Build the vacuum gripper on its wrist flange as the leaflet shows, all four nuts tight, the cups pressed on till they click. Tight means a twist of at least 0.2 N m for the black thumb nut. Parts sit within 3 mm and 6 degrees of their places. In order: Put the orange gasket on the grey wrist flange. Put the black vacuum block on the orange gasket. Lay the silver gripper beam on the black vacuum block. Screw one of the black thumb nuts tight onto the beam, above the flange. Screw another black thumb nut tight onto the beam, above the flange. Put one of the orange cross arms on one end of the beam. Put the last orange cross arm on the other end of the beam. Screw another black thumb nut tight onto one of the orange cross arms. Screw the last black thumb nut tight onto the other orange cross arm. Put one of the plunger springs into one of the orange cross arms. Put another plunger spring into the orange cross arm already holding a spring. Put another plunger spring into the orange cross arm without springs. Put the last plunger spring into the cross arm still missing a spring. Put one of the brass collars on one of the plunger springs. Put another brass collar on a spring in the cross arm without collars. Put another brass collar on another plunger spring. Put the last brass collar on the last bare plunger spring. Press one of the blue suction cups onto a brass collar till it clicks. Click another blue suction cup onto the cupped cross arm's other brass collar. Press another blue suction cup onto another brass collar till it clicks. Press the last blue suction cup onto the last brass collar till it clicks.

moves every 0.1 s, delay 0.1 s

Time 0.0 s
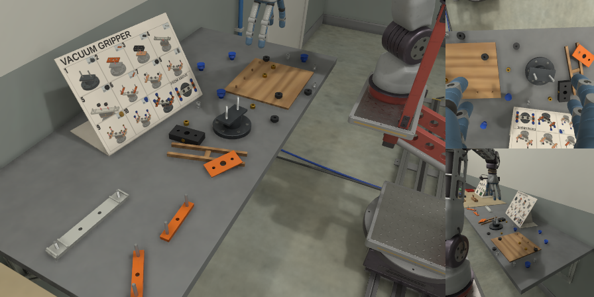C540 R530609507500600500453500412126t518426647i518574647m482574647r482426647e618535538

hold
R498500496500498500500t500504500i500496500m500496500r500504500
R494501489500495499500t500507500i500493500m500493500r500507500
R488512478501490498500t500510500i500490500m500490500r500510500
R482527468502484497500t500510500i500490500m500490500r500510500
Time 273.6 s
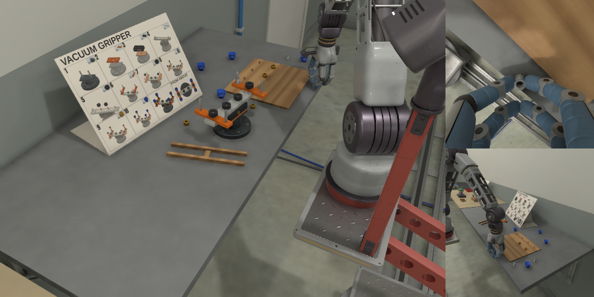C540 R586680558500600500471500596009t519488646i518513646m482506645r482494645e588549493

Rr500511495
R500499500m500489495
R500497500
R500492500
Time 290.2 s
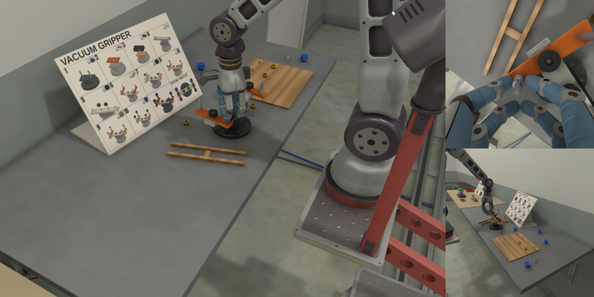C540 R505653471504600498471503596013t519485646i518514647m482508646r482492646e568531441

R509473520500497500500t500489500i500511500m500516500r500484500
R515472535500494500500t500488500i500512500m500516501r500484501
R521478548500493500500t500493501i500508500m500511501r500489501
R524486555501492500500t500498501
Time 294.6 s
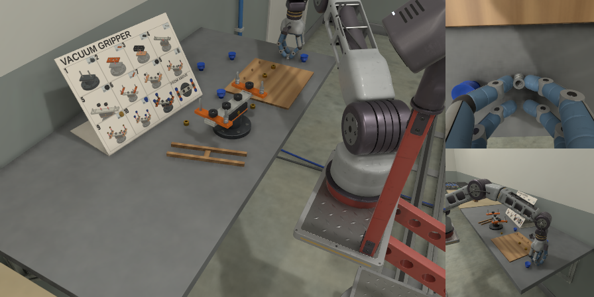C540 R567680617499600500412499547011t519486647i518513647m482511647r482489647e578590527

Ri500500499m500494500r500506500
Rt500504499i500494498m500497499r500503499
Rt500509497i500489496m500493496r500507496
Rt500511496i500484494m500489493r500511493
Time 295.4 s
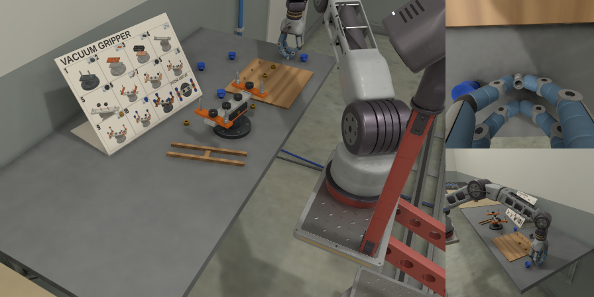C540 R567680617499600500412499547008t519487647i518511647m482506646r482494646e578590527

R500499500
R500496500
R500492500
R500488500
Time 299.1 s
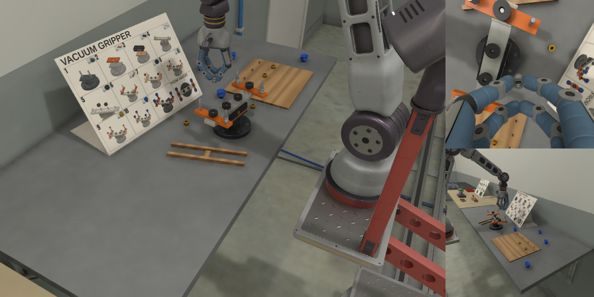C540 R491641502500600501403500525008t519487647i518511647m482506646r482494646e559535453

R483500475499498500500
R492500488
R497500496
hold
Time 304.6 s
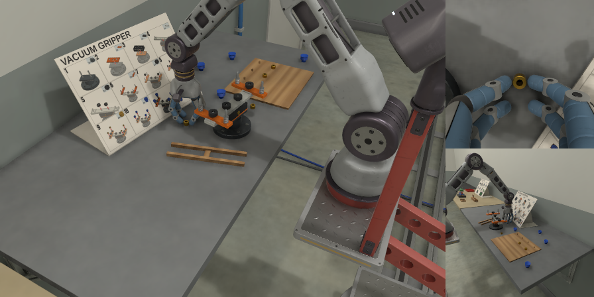C540 R470681504500600500403500523018t519483647i518517647m482518647r482481646e530555468

Rt500501500i500497500m500495500r500504500
Ri500499499m500495500r500504500
Rm500495500r500504500
Rm500495500r500504500
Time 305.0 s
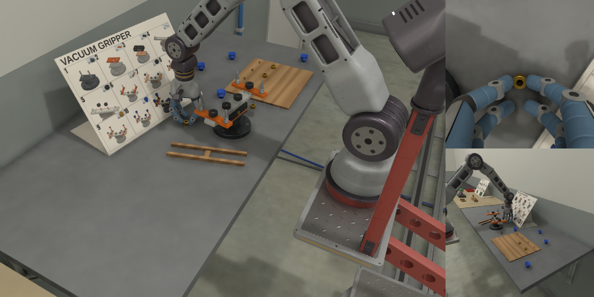C540 R470681504500600500403500523015t519485647i518516647m482513647r482484646e530555468

Rm500495500r500504500
Rm500495500r500504500
Rm500496500r500504500
Rr500505500
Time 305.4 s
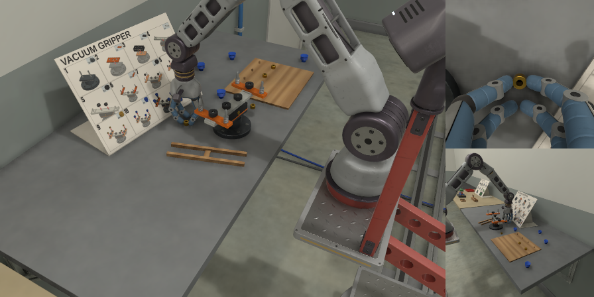C540 R470681504500600500403500523015t519485647i518516647m482507647r482490646e530555468

Rr500505500
Rt500502499m500497499r500501499
Rt500506498i500493498m500492497r500506497
R500498500t500509497i500488496m500487494r500510495
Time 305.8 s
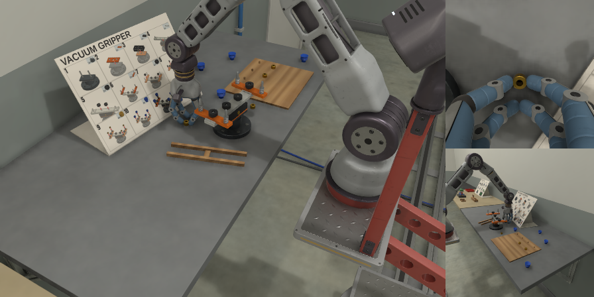C540 R470681504500600500403500523015t519485647i518516647m482506647r482492647e530555468

R500496500t500510496i500486494m500486492r500513493
R500493500m500487493r500513494
R500489500i500486494m500487493r500513494
R500483500
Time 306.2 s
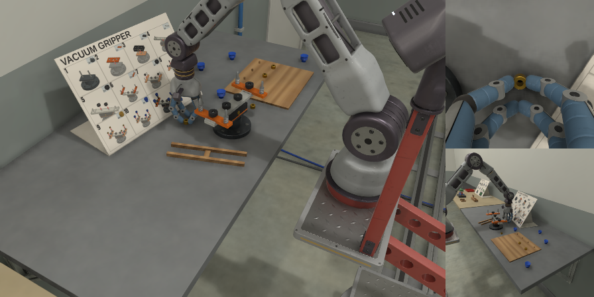C540 R470679504500600500403500523012t519487646i518515646m482504646r482492646e530554468

R500480500i500487495
R500481500
R500485500
R500491500
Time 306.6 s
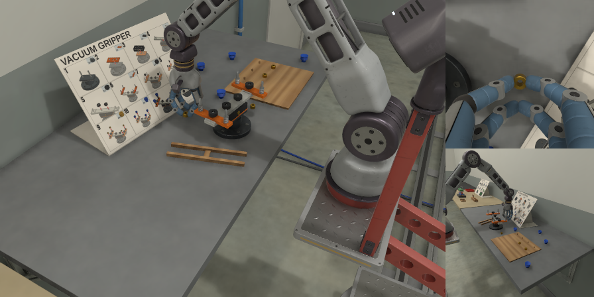C540 R470672504500600500403500523012t519487646i518515646m482503646r482492646e534551466

hold
R500500500
hold
R500499500
R500492499
R501483499
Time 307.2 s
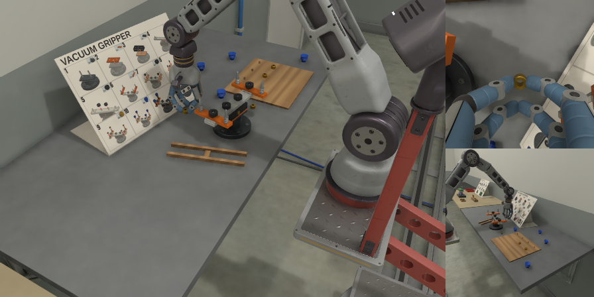C540 R470670504500600500403500523012t519487646i518515646m482503646r482492646e535550465

R504471496
R507462491
R512457485
R516458481
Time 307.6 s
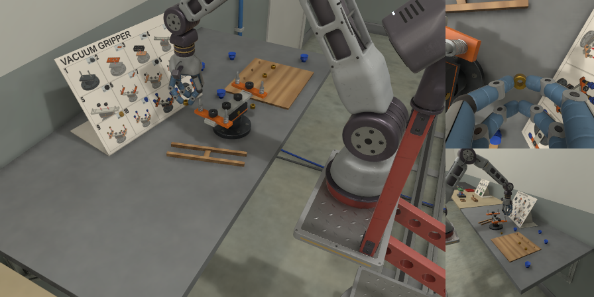C540 R472658502500600500403500523012t519487646i518515646m482503646r482492646e540545461

R520465476
R521476473500500500500
R518487477
R513494484
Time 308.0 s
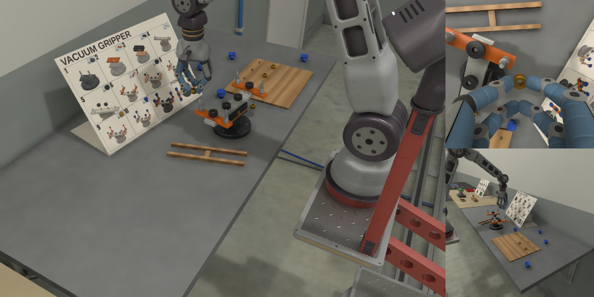C540 R480644493500600500403500522012t519487646i518515646m482503646r482492646e553537452

R507499492
hold
hold
hold
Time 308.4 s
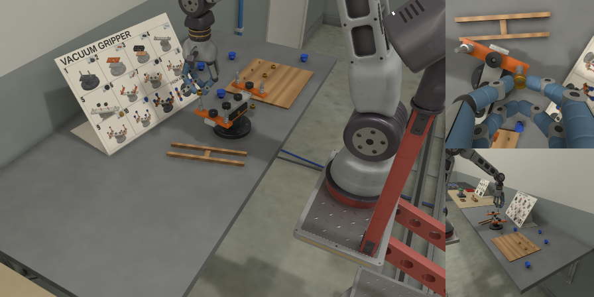C540 R483642488500600500403500523012t519487646i518515646m482503646r482492646e557535449

R500503500
R500506500
R500508500
R500507500
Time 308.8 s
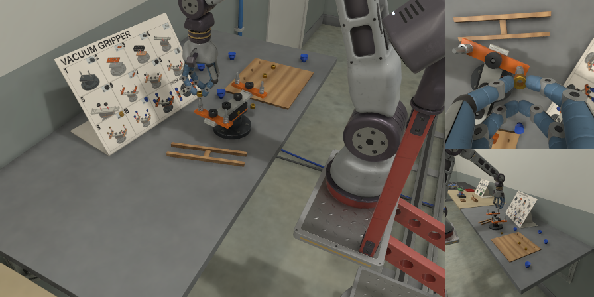C540 R483644488500600500403500523012t519487646i518515646m482503646r482492646e556535449

R500506500
R500506500
R500507500
R500508500
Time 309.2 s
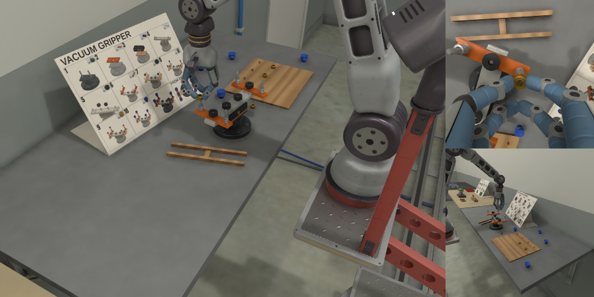C540 R483647488500600500403500523012t519487646i518515646m482503646r482492646e555536450

R500508500
R500507500
R500506500
R500505500
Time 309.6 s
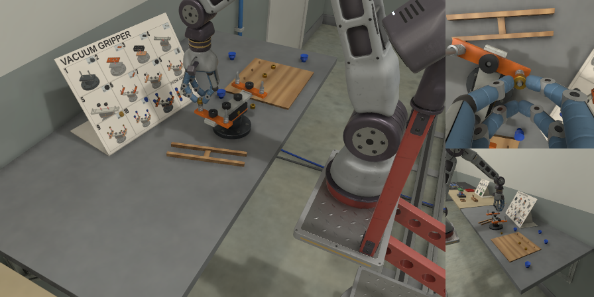C540 R483650488500600500403500523012t519487646i518515646m482503646r482492646e554537451

hold
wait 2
Rt500505498i500493498m500493497r500507497
R500500500500499500500t500501500i500499500m500499500r500501500
R500500500500500500500t500499500i500501500m500501500r500499500
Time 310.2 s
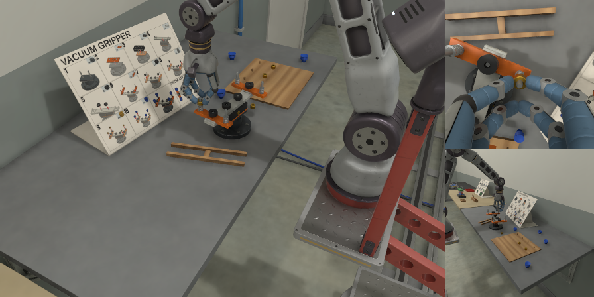C540 R483651488500600500403500523012t519487646i518515646m482504646r482492646e553537451

hold
R500499500t500499499i500500499m500501499r500499499
R501496501500502500500t500499500i500501500
R505490505501508500500t500495500i500505500m500505500r500495500
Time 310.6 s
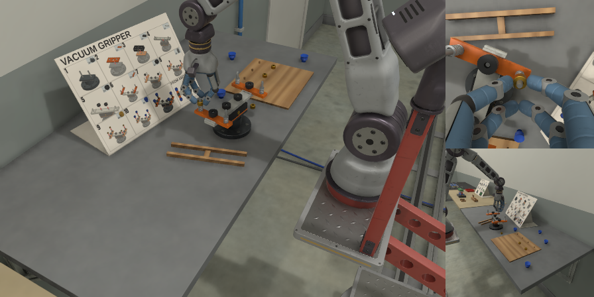C540 R483651488500600500403500523015t519485647i518517646m482505647r482491646e553537451

R511484511503517499500t500492500i500509500m500512500r500489500
R521483522506531497500t500489500i500511500m500518501r500486501
R528485531508542495500t500489500i500512500m500519500r500485500
R532486534508548493500t500491500i500510500m500515500r500488500
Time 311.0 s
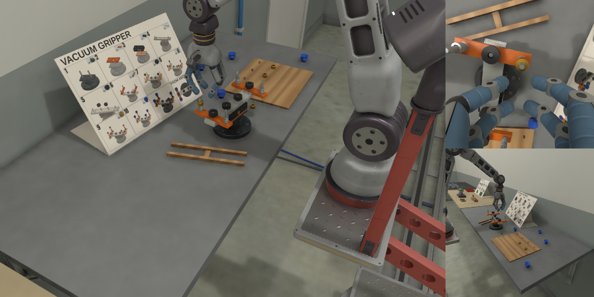C540 R487646492501600503408500540027t519479647i518522646m482512646r482484646e557535450

R532486535507550492500t500496500i500505500
R532490536505550491500i500501500
R532494536503549490500t500501500i500499500
R532498536502549489500i500498500
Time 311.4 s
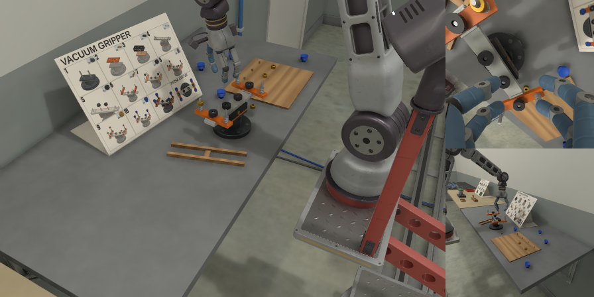C540 R502640508518598506464500593047t519469647i518532646m482530646r482471646e559536454

R532502537500550489500i500498500
R532507537498550489500
R532510537496549490500
R533513537495549491500
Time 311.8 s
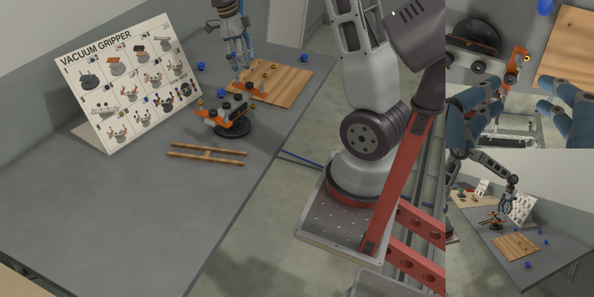C540 R514640521530595491527501596045t519470647i518531646m482530646r482470646e555542469

R533516536493549492500
R529520530492549494500
R523523522491549495500
R514527507490549497500
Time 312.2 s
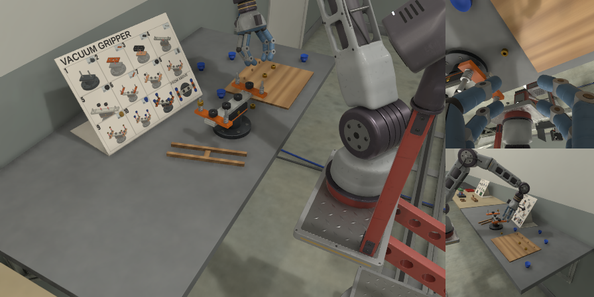C540 R529647537521588457589501546044t519470647i518530646m482530646r482470646e557552489

R504532494490549499500
R495535482491548501500
R490536476491545502500
R490531476495528502500
